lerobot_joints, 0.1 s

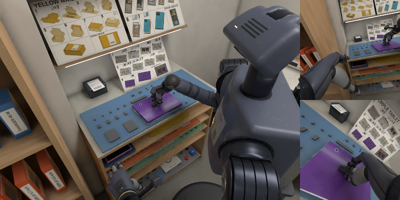R joints -8 28 7 132 5 -98 49, 403 -371 49, 1 4 -100, 74 -68 -2, 13, tips 15 32 124, 24 60 126, 6 60 125, -10 43 56, -22 42 51. L joints -4 33 5 134 71 -71 5, 391 144 145, -4 -56 -83, -84 46 -27, 96, tips 15 12 123, 21 -106 124, 4 -106 125, -13 -107 122, -28 -104 102. Torso joints 687. Camera 219 467 817, 20 -73 -66, -97 -23 -4
{"right_j1.pos": -7.9, "right_j2.pos": 28.1, "right_j3.pos": 7.1, "right_j4.pos": 131.8, "right_j5.pos": 5.1, "right_j6.pos": -98.5, "right_j7.pos": 48.6, "right_grip.pos": 14, "right_thumb_x.pos": 15.0, "right_thumb_y.pos": 31.6, "right_thumb_z.pos": 124.1, "right_index_x.pos": 23.7, "right_index_y.pos": 59.6, "right_index_z.pos": 126.0, "right_middle_x.pos": 6.4, "right_middle_y.pos": 60.2, "right_middle_z.pos": 125.2, "right_ring_x.pos": -9.8, "right_ring_y.pos": 43.2, "right_ring_z.pos": 55.7, "right_little_x.pos": -22.0, "right_little_y.pos": 41.8, "right_little_z.pos": 51.0, "left_j1.pos": -4.3, "left_j2.pos": 32.6, "left_j3.pos": 4.6, "left_j4.pos": 134.0, "left_j5.pos": 71.1, "left_j6.pos": -71.3, "left_j7.pos": 5.3, "left_grip.pos": 100, "left_thumb_x.pos": 15.0, "left_thumb_y.pos": 12.0, "left_thumb_z.pos": 123.1, "left_index_x.pos": 21.1, "left_index_y.pos": -105.7, "left_index_z.pos": 124.2, "left_middle_x.pos": 4.0, "left_middle_y.pos": -106.2, "left_middle_z.pos": 125.3, "left_ring_x.pos": -12.6, "left_ring_y.pos": -106.9, "left_ring_z.pos": 121.5, "left_little_x.pos": -28.2, "left_little_y.pos": -104.4, "left_little_z.pos": 102.2, "t1.pos": 687.0}

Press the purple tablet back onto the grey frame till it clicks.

{"right_j1.pos": -8.3, "right_j2.pos": 28.0, "right_j3.pos": 7.1, "right_j4.pos": 131.3, "right_j5.pos": 4.8, "right_j6.pos": -97.6, "right_j7.pos": 48.7, "right_grip.pos": 0, "right_thumb_x.pos": 16.4, "right_thumb_y.pos": 45.0, "right_thumb_z.pos": 120.1, "right_index_x.pos": 22.0, "right_index_y.pos": 51.4, "right_index_z.pos": 122.7, "right_middle_x.pos": 5.5, "right_middle_y.pos": 54.7, "right_middle_z.pos": 122.1, "right_ring_x.pos": -9.9, "right_ring_y.pos": 43.4, "right_ring_z.pos": 55.6, "right_little_x.pos": -21.7, "right_little_y.pos": 41.8, "right_little_z.pos": 50.9, "left_j1.pos": -4.2, "left_j2.pos": 32.6, "left_j3.pos": 4.5, "left_j4.pos": 134.0, "left_j5.pos": 71.0, "left_j6.pos": -71.3, "left_j7.pos": 5.4, "left_grip.pos": 100, "left_thumb_x.pos": 15.0, "left_thumb_y.pos": 12.0, "left_thumb_z.pos": 123.1, "left_index_x.pos": 21.1, "left_index_y.pos": -105.6, "left_index_z.pos": 124.2, "left_middle_x.pos": 4.0, "left_middle_y.pos": -106.2, "left_middle_z.pos": 125.3, "left_ring_x.pos": -12.6, "left_ring_y.pos": -106.9, "left_ring_z.pos": 121.5, "left_little_x.pos": -28.2, "left_little_y.pos": -104.4, "left_little_z.pos": 102.2, "t1.pos": 687.0}
